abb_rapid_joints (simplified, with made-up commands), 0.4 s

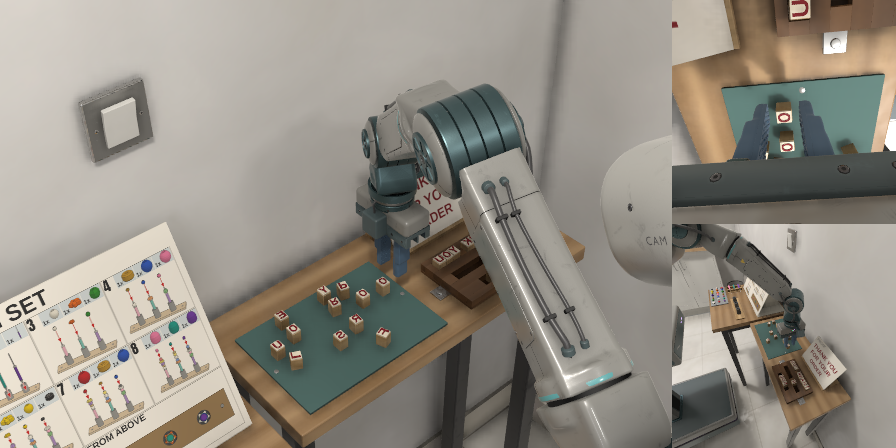R joints 14 52 -12 79 13 50 62, 628 -221 54, 0 0 -100, -100 2 0, 27. Torso joints 526. Base. Camera -171 533 1056, 59 -48 -64, -65 -76 -3
MoveAbsJ [13.6,52.2,-12.4,79.4,12.8,50.1,61.5], v10, fine, tool0;
g_MoveTo 26.7;
Set_torso [525.7];
Set_base [0.0,0.0,0.0];

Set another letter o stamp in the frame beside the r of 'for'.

MoveAbsJ [12.4,52.5,-12.3,80.5,13.1,48.8,62.4], v50, fine, tool0;
